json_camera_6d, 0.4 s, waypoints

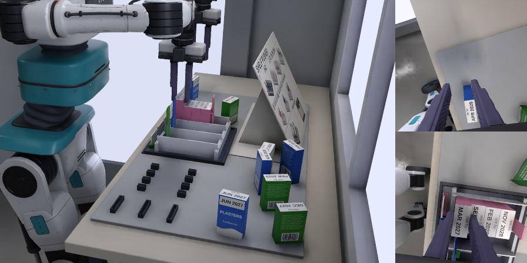R -51 -103 1436, -5 91 42, 97 14 -18, 28. L 5 -267 1692, -4 91 42, 93 19 -31, 38. Base. Camera 632, 5 -91 -42
{"right": {"position": [-0.051, -0.103, 1.436], "rotation": [0.225, -0.401, 0.888, 0.973, 0.136, -0.185], "gripper": 0.028}, "left": {"position": [0.005, -0.267, 1.692], "rotation": [0.364, -0.373, 0.853, 0.930, 0.189, -0.315], "gripper": 0.038}, "base": [0.000, 0.000, 0.000]}

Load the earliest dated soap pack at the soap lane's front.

{"right": {"position": [-0.050, -0.103, 1.436], "rotation": [0.226, -0.397, 0.890, 0.973, 0.134, -0.187], "gripper": 0.043}, "left": {"position": [0.005, -0.267, 1.692], "rotation": [0.364, -0.373, 0.854, 0.930, 0.189, -0.314], "gripper": 0.038}, "base": [0.000, 0.000, 0.000]}
